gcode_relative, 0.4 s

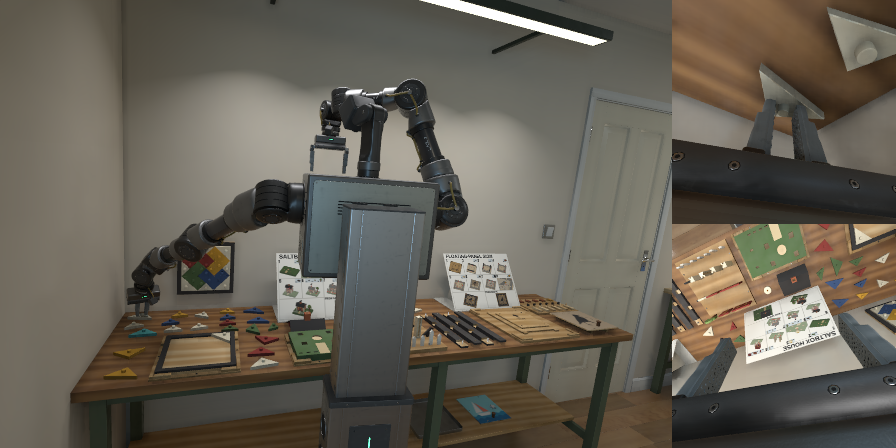R 381 66 1452, 0 0 -100, 0 100 0, 110. L 536 760 827, 36 19 -91, -47 89 0, 19. Base. Camera -903 260 1434, 97 -18 -14, -17 -98 8

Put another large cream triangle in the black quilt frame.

T2 G91 G1 X-0.5 Y0.5 Z-0.3 A0.0 B0.0 C0.0 S0.5
